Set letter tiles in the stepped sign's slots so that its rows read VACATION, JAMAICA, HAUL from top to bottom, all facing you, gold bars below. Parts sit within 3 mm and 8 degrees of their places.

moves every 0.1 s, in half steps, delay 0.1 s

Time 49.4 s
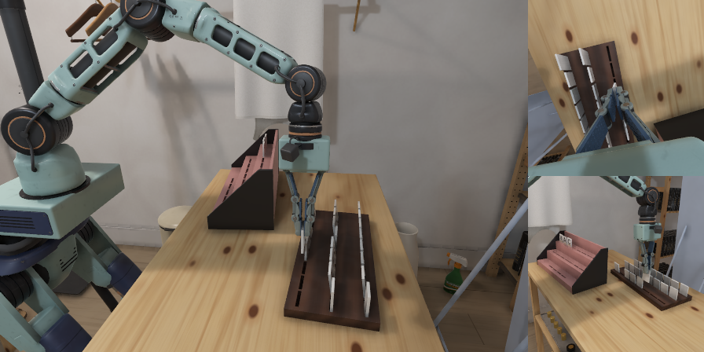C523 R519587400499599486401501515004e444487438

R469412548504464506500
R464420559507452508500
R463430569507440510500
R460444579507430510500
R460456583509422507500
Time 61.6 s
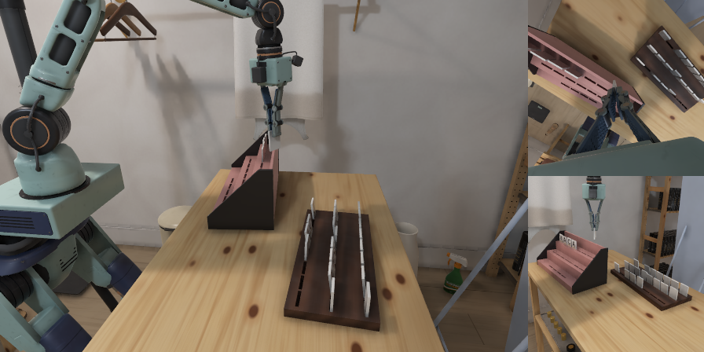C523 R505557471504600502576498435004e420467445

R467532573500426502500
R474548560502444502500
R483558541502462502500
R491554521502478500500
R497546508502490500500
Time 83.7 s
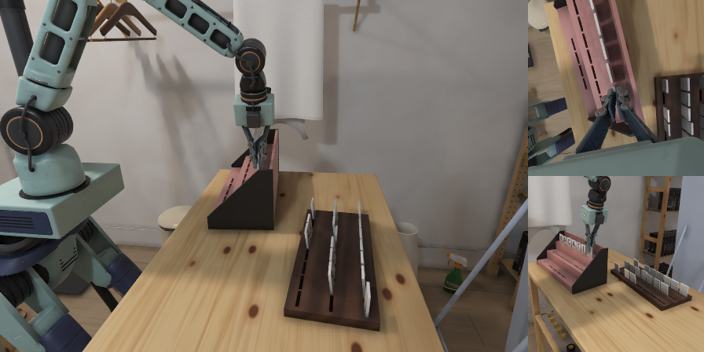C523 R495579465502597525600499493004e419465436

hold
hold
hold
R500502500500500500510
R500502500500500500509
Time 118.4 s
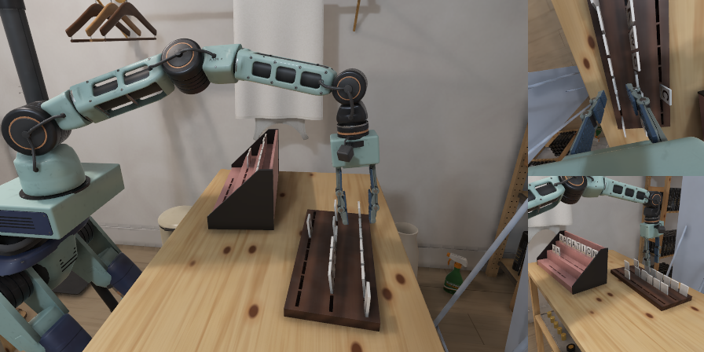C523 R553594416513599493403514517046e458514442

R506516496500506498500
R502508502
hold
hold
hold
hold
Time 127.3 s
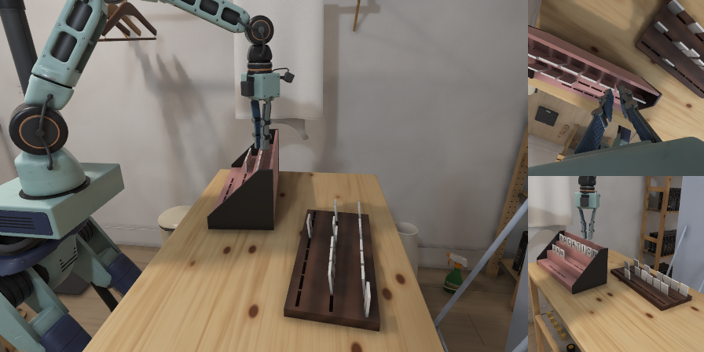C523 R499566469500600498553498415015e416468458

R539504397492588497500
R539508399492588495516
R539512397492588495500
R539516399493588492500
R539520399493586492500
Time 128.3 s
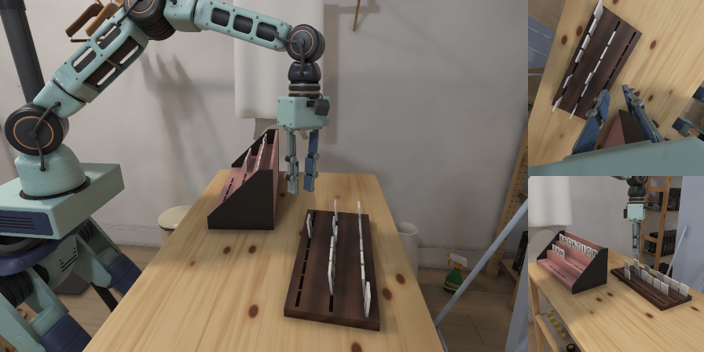C523 R521574413498599486412492453031e441487452

R535544405493564490500
R532548412493556490500
R529552426495542490500
R524552442495532492500
R515550461498524494500
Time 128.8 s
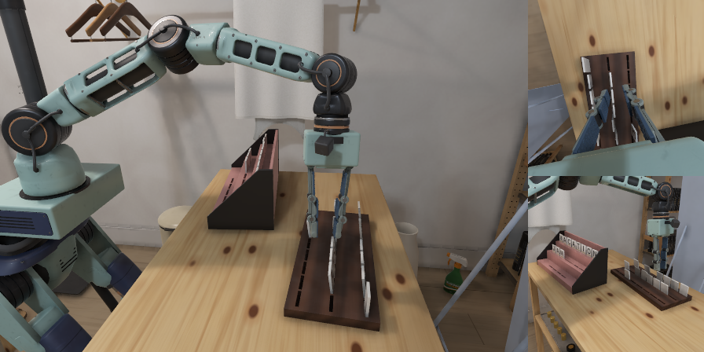C523 R530586389497598483400498508031e454504439

R508544477498516496500
R505530492498508496500
R502520500
R500510502
hold
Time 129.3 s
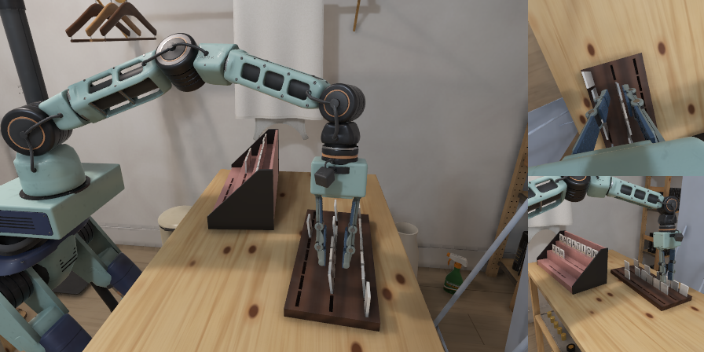C523 R533597383498598481402502521031e458511436

hold
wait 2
R500510500
R502520500
R502528500
R500528498
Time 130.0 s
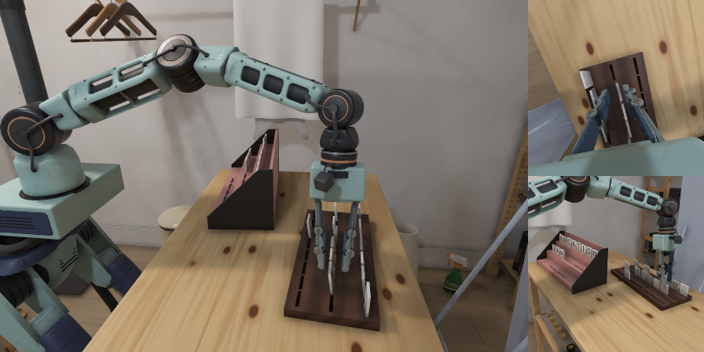C523 R533599383498598481402502521031e458512436

R500522498
R500514500500500500469
R500506500
R500502500
hold
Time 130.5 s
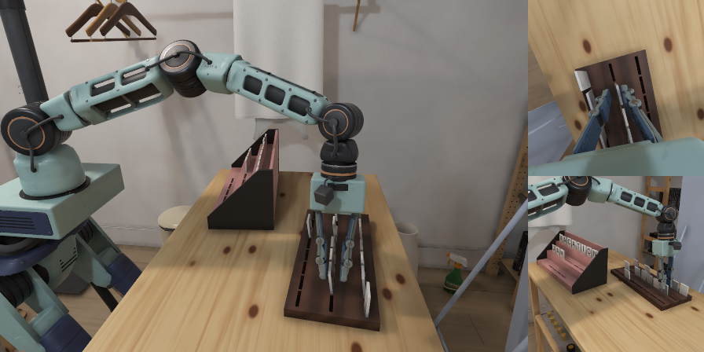C523 R533604383498598481402502521020e459515436

hold
hold
hold
R500498500
R500494500
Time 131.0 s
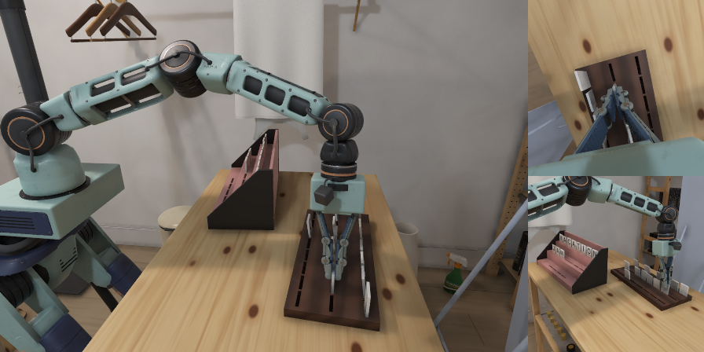C523 R533604383498598481402502521004e459515436

R500486500
R500476500
R500456502502498502500
R498434504502494502500
R491416517502486502500e483458513
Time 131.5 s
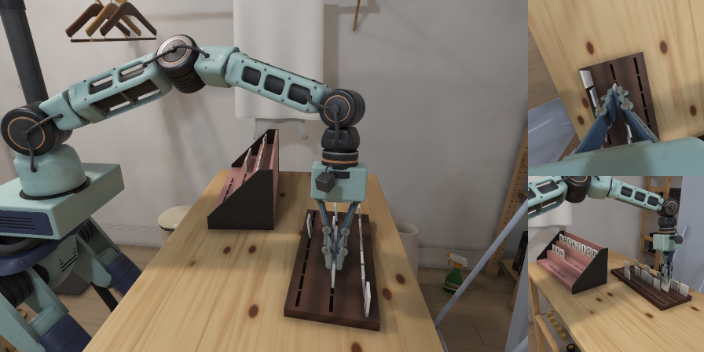C523 R533597383498598482402501520004e458512435

R486406533502478504500
R478410552504468506500
R473418564507458508500
R467430575507448508500
R464440583507440510500
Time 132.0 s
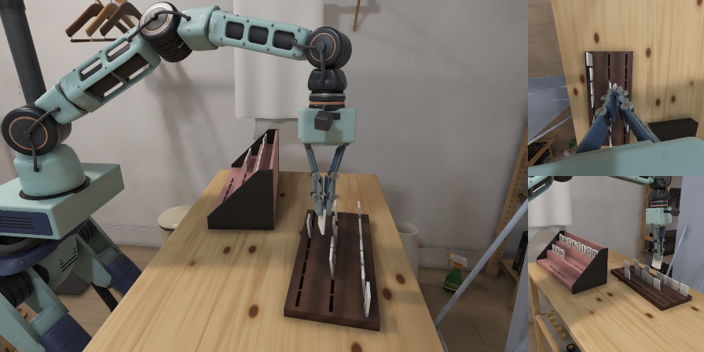C523 R527573396499599485400498490004e450496442

R460448591509430509500
R461454593511424509500
R461460593511418509500
R461466595511414507500e447454518
R461470595510412505500
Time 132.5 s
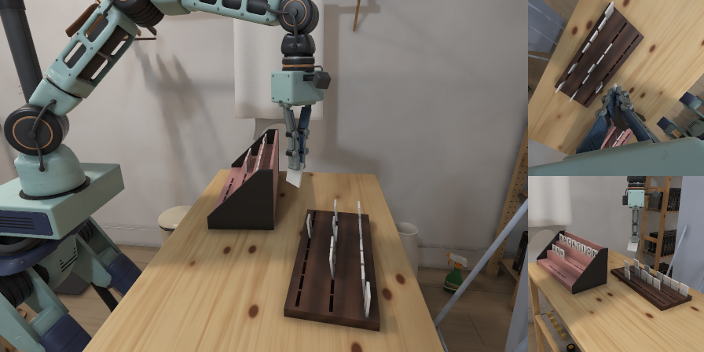C523 R516560420500600492431494428004e435479449

R461474595510412505500
R461480593512412503500
R460486591512412501500
R461488593510410499500
R461492595510412497500
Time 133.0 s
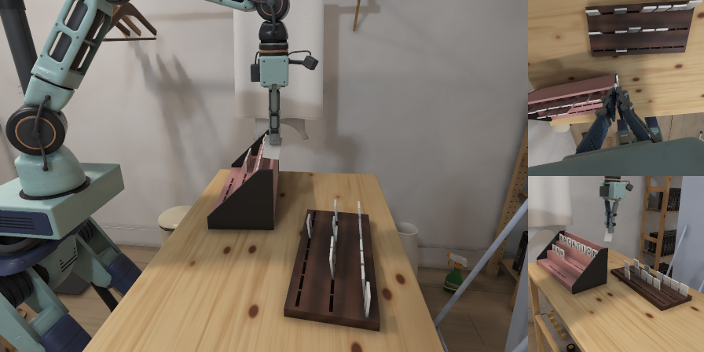C523 R505554446500600502508502400004e420468451

R459498593510412495500
R459502595512412493500
R459508599510414493500
R459518599509418491500e477490510
R459530597509424491500
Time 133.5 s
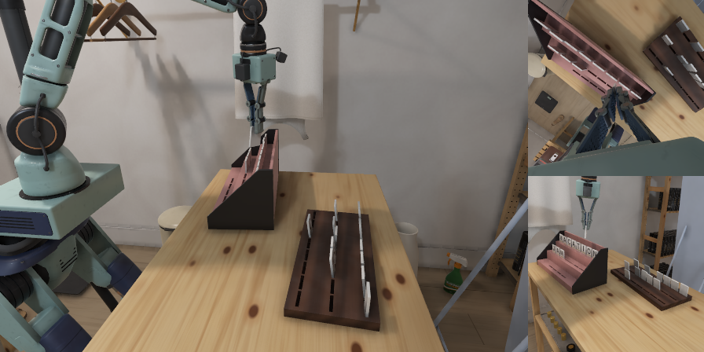C523 R493555472501599511579506440004e410462449

R460542591507434491500
R467560577507448491500
R474576564505460492500
R483580541504472496500
R490578523504482498500
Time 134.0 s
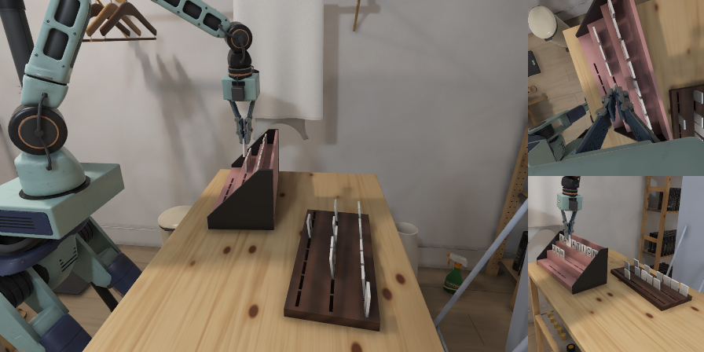C523 R484571494501599516599501487004e409462453

R497564508
R500550500502498498500
R500534500
R500522500
hold
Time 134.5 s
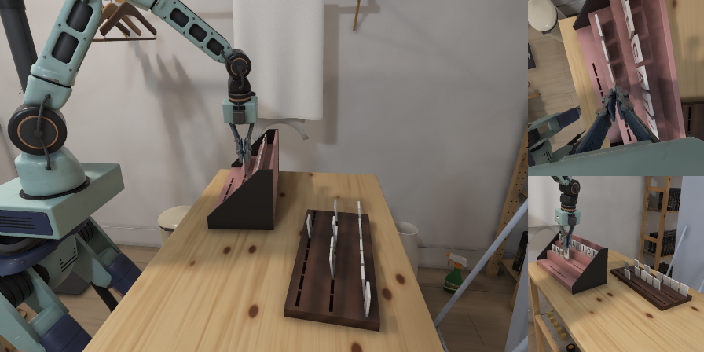C523 R483585495501598518600500493004e415466456

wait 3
R500500500
hold
hold
R498504500
R498508500498500498500
R500514500
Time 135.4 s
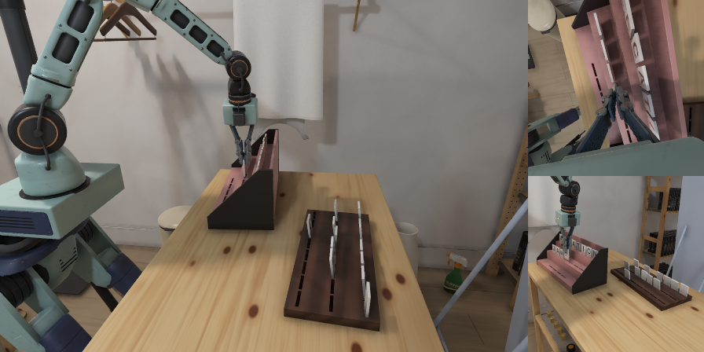C523 R483586495501598518600500493004e415466456

R500518500
R500520500
R500518500
R500510500
hold
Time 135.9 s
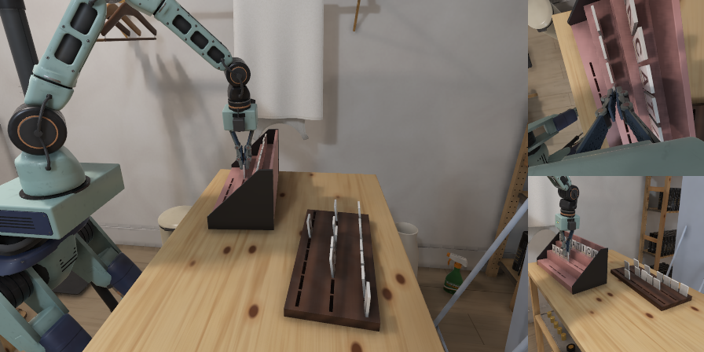C523 R483591495502599517600499493004e417468458

hold
R500502500500500500510
R500502500500500500509
hold
hold
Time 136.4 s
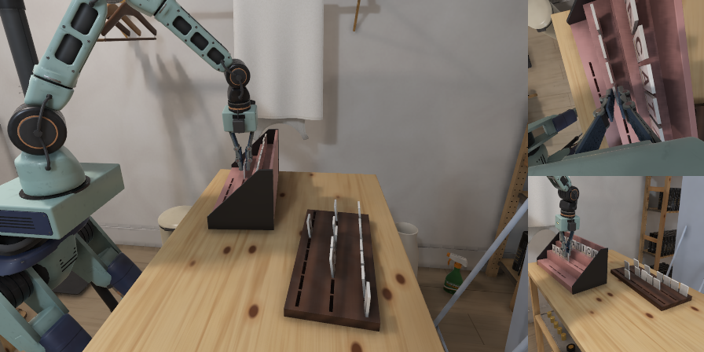C523 R483591495502599517600499493015e417468457

hold
R500498500
R500492500
R500484500
R500466500500502500500
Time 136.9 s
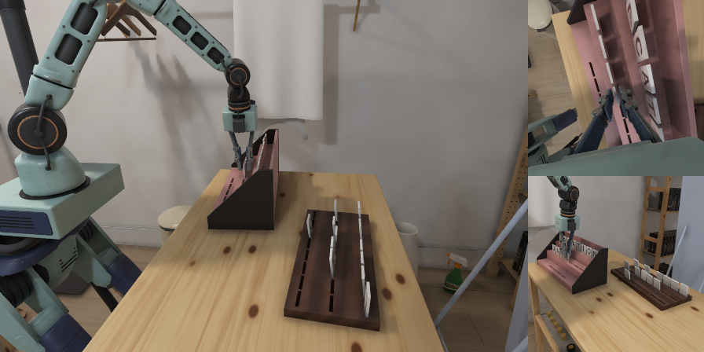C523 R483591495502599517600499493015e417468457

R500444498500504502500
R509426491498514502500
R529416480498532504500e478488498
R546422471497554508500
R557446462497572510500
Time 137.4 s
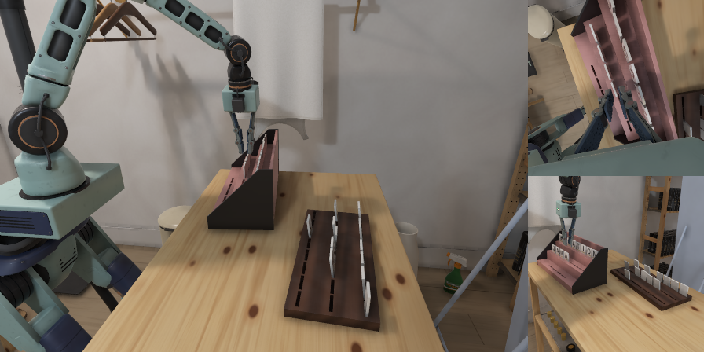C523 R486574493503599516598500480015e411464455

R563470455497586510500
R563488455497590510500
R559500460497590508500
R557508462496590506500
R556514464498590504500
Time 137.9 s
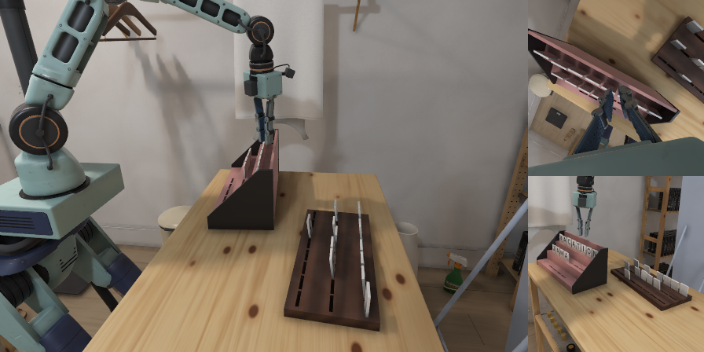C523 R502566482504599511556507417015e417468459

R554518464498590504500e534536528
R553520462498592504527e536540529
R554524464498590502500
R553528462498590500500
R553530462500590498500
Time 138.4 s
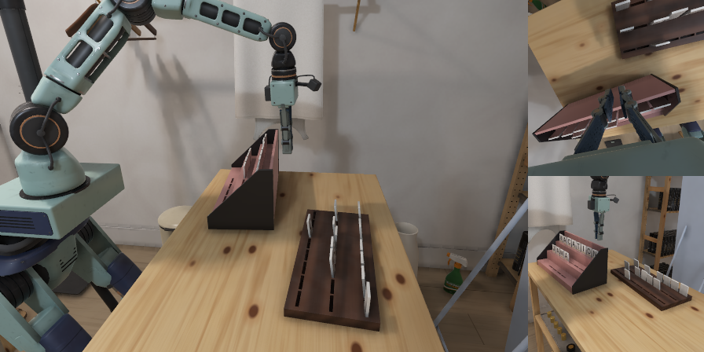C523 R517571472506600504474506404015e428479465

R553532462500590498500
R555534462500590496500
R559540460500590496500
R561546458502590494500
R559550458502584494500
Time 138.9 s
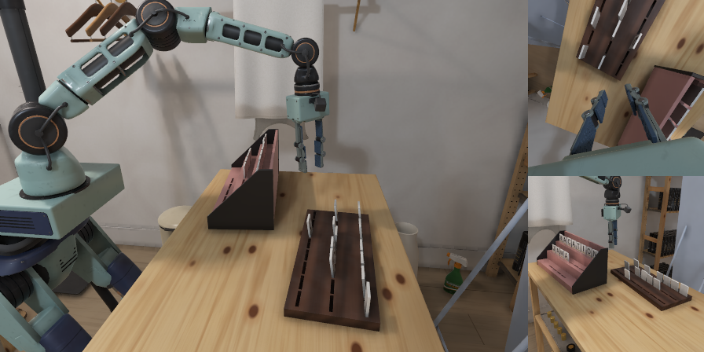C523 R532580462508600498410507457042e440494468

R555552462502572494500
R546552469502556494500
R532548478502538494500
R519536489500522494500
R508524495500510498500e504520506
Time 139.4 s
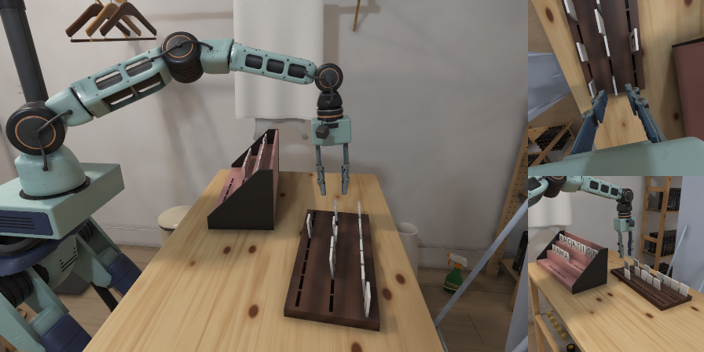C523 R546594453510599494402511516042e452511463

R502512500
hold
hold
hold
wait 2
R500510500500500498500
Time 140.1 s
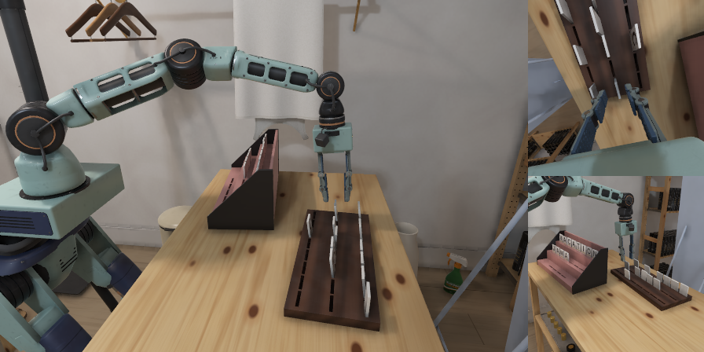C523 R547597452510599493403512521042e453514464

R500520498
R500528500500500498500
R500530500
R500522500
R500512500500500500460
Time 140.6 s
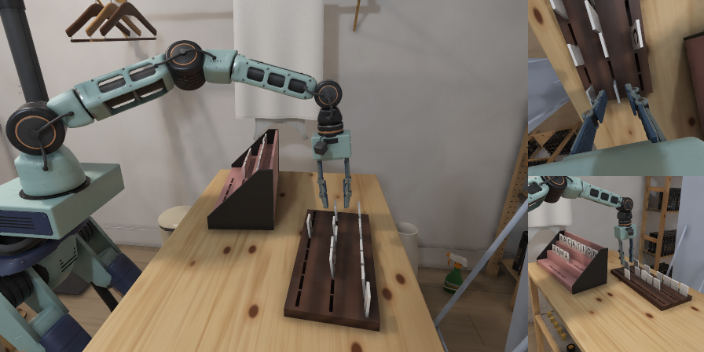C523 R547603452512599493403513521042e453515465

R500504500500500500460
R500502500500500500460
hold
hold
hold
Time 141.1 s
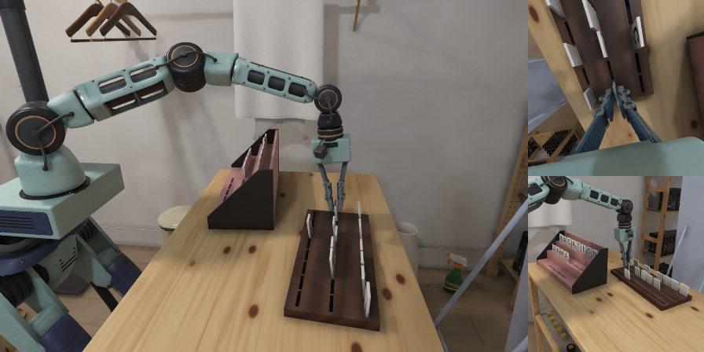C523 R547605452512599493403513521005e453516465

hold
hold
hold
R500498500
R498494500
R498486500
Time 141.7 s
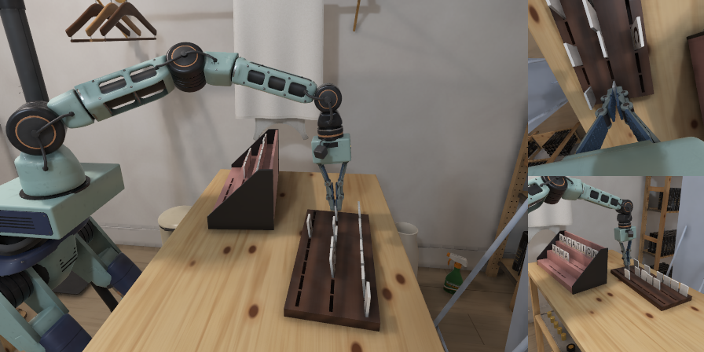C523 R547604452512599493403513521004e453516465

R496474502500498500500
R494454502500494500500
R488436503498486502500
R477418510496472504500
R463410521496458504500
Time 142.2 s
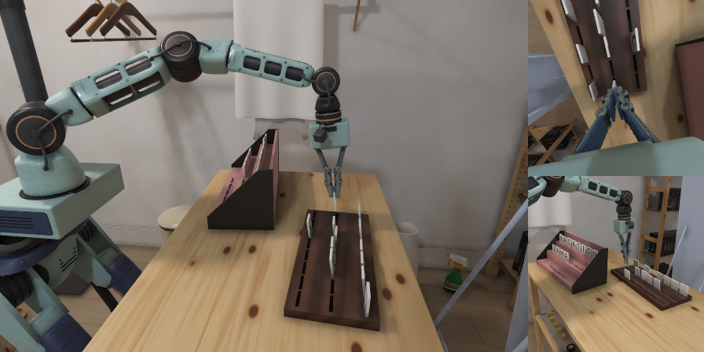C523 R544592453512599493402513513004e451510465

R448410528496440506500
R442418528495426508500e451430512
R440430528493416509500e450436508
R440440530493412511500e452442499
R442452530495412510500e455448493
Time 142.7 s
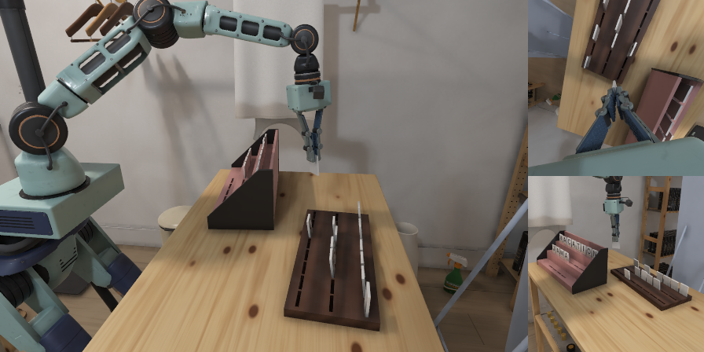C523 R530570460510599495414507450004e438490468

R446458528497410508500e457452489
R448466526496410506500
R448470526496410506500
R448474528496412506500
R448478528498412506500
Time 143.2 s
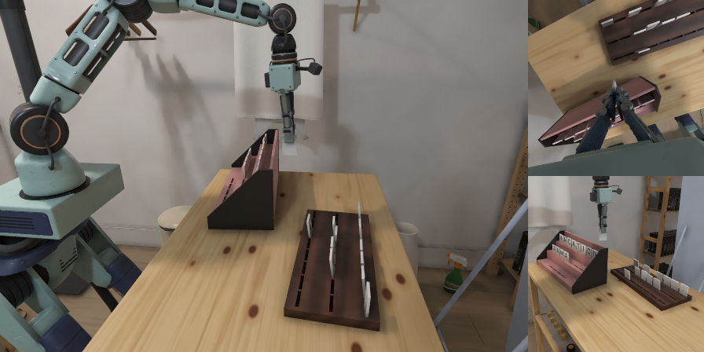C523 R515560468507600498481500402004e425476465

R448484528498410506500
R448490526498410506500
R446498528500412504500
R444504528500412504500e467476486
R442514528500412504500e467480488
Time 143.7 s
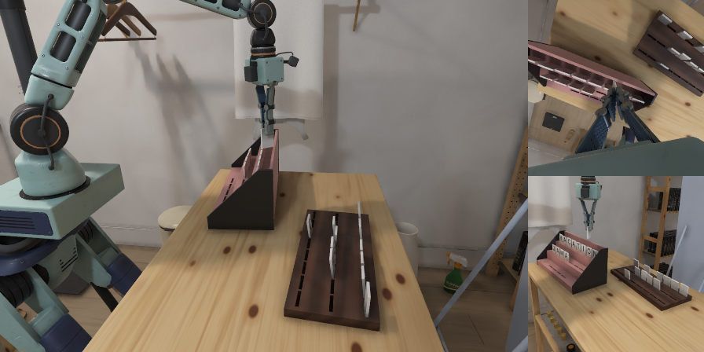C523 R500558475503600501561499421004e415467458

R440530532500412502500e473482488
R442552530502420502500e479488489
R446572528502430502500
R461580519502452502500
R477578512502472500500
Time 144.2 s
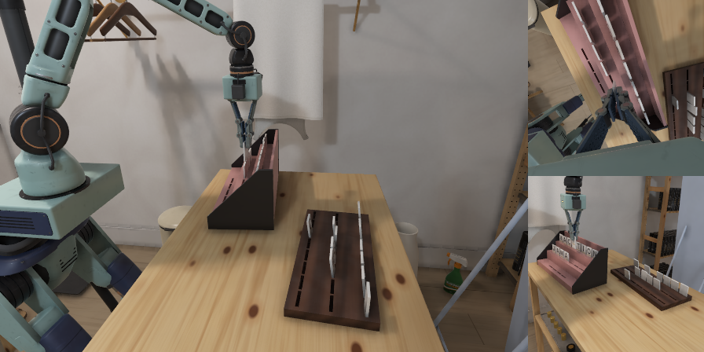C523 R485571483500600503599500483004e408463456

R488564507502486500500
R494550502500492500500
R500534500
R500520500
R500510500
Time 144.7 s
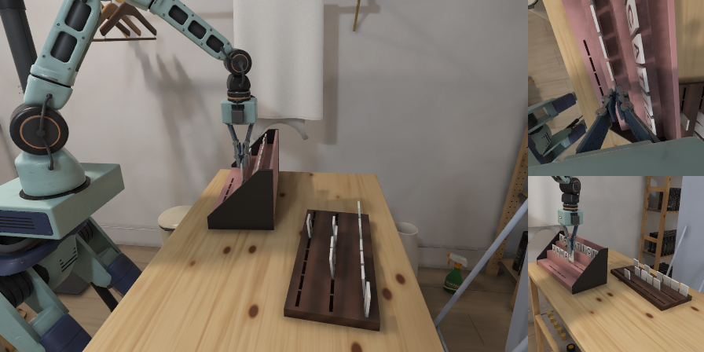C523 R482585484500600503600501493004e413466458

hold
hold
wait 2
R500502500500500498500
R500506500
R498514500
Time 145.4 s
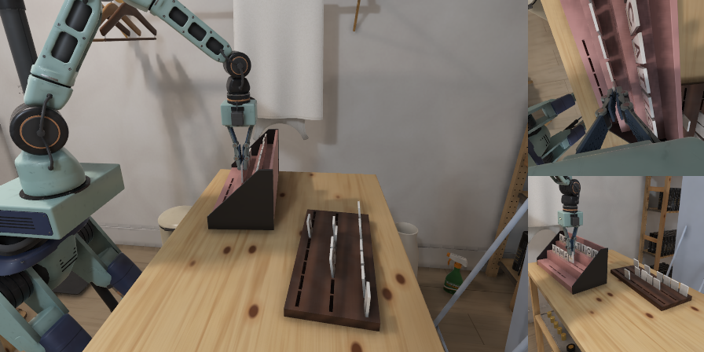C523 R482586484501600503600500493004e413466458

R500520500
R500520500
R500516500
hold
R500502500
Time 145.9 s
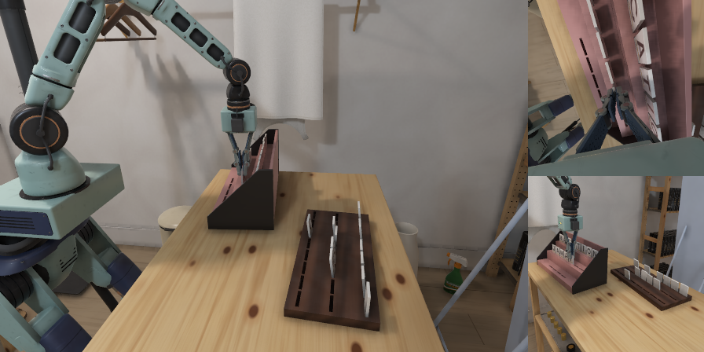C523 R482591484501600503600499493004e415467459

hold
hold
R500500500500500500510
R500500500500500500509
hold
hold
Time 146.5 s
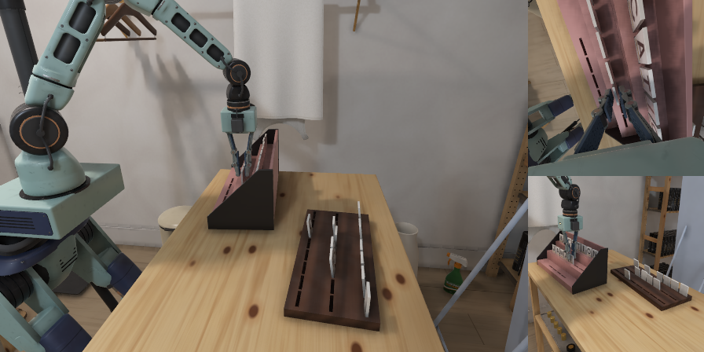C523 R482591484501600503600499493015e415468459

hold
hold
R500494500
R500486500
R500468500500502500500
R502448500500504500500
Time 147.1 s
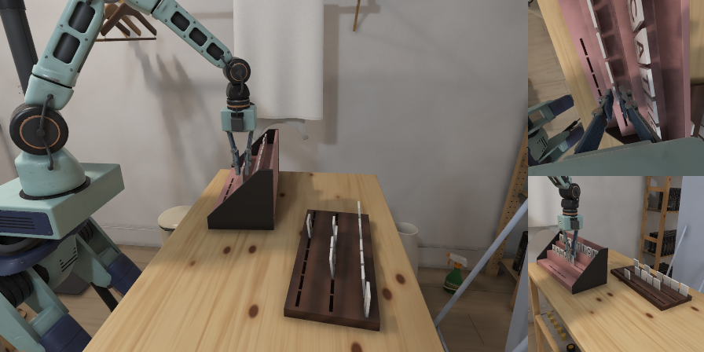C523 R482590484501600503600499493015e414467459

R509434489500518500500
R522430472498540500500
R535434459496560502500e492496501
R541450453496574502500e507504508
R543468451496582502500e517510511
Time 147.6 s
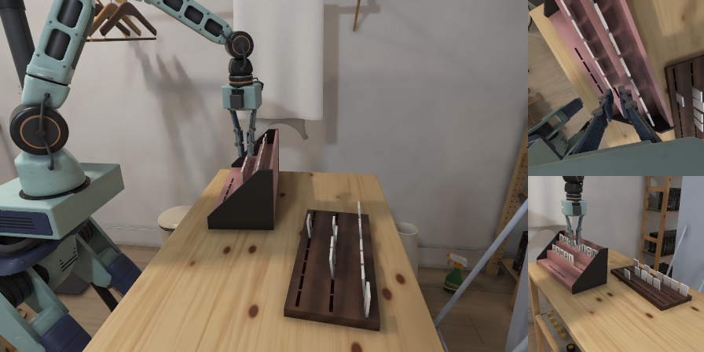C523 R487573478502600502594499465015e409464456

R543478451496586502500
R541486455496584500500
R539490455494586498500
R537494457494586498500
R535498459496586496500
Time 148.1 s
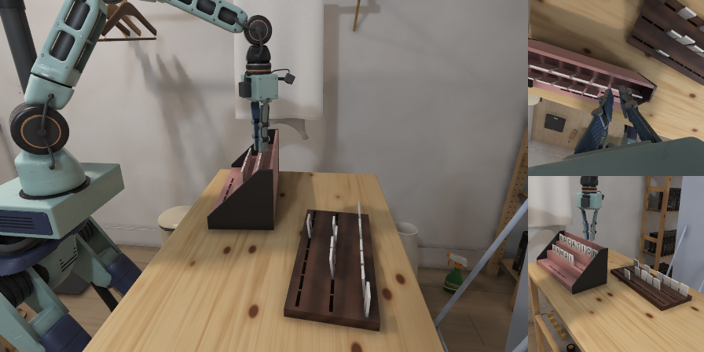C523 R498566466500600498540498409015e415467459

R535502459496586496516e526526522
R535502457494584496500
R535506459494584494500
R537510457494586494500
R537516457495586492500
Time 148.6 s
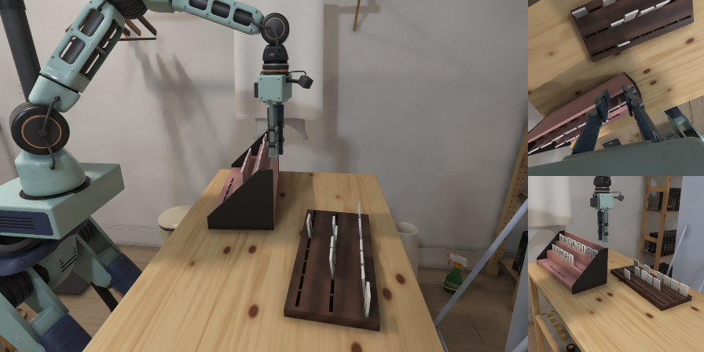C523 R508567455500600493461493408031e423475464

R537522459495584492500
R537526457493584490500
R541534455493584490500e543550513
R541546451495582490500e549558509
R541562451495576490500e550562500
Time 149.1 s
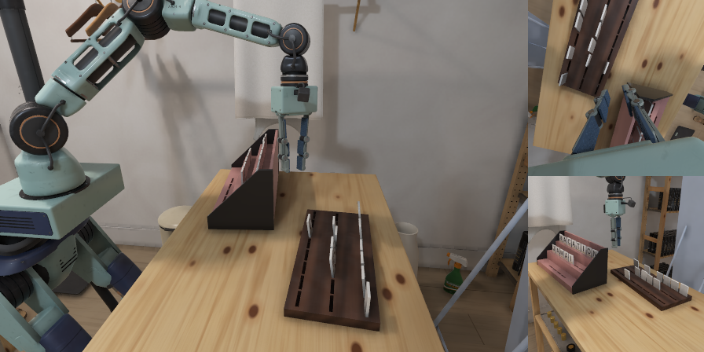C523 R519573443499599488406495465031e435486467

R537570457495564490500
R528572470495546492500
R517564481498528494500
R507552491500516496500
R502538496500508498500
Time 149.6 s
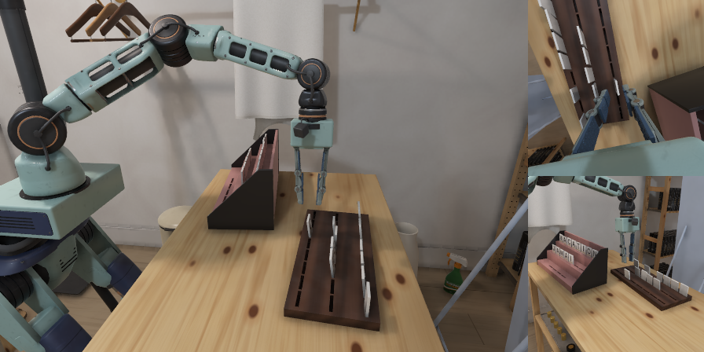C523 R527591433499599485401501517031e446501467

R502526500
R500514500
R500504500
hold
hold
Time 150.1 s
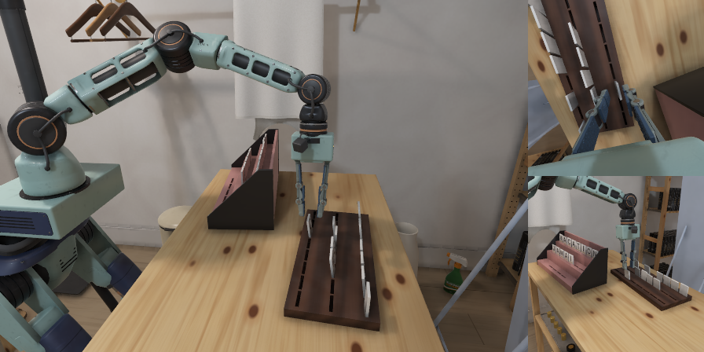C523 R528597432499599485402502521031e447504467

hold
hold
R502510500498502500500
R502520500498502502500
R502528500
R500528498
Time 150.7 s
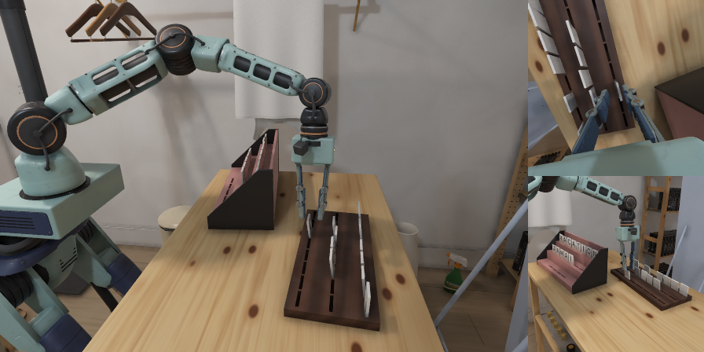C523 R528600433498599485402502521031e448506467

R500520500
R500512500500500500469
R500506500
hold
hold
